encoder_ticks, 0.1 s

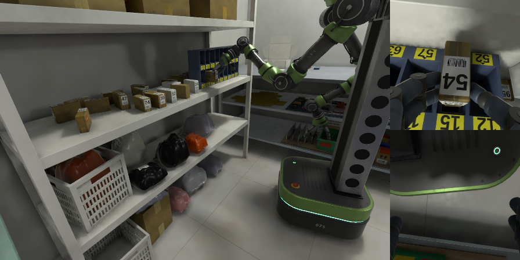R joints -5 -45 100 3 -95 4, 32 -219 445, 0 0 -100, 100 0 0, 126, tips 0 -75 146, 12 74 147, -12 74 147. L joints -29 32 96 -49 -92 -77, 714 -5 917, 69 -19 -70, 26 97 0, 27, tips 0 22 145, 12 -23 146, -12 -22 146. Torso joints 448. Base. Camera 302 1248 1114, 38 -83 -41, -92 -39 -6
1990,1541,3180,2086,969,2096,126,0,-75,146,12,74,147,-12,74,147,1722,2413,3139,1492,1004,1169,27,0,22,145,12,-23,146,-12,-22,146,448,0,0,2048

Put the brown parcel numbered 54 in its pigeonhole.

1990,1541,3180,2086,969,2096,126,0,-75,146,12,74,147,-12,74,147,1728,2443,3076,1496,1032,1192,12,0,10,142,12,-13,144,-12,-12,143,448,0,0,2048
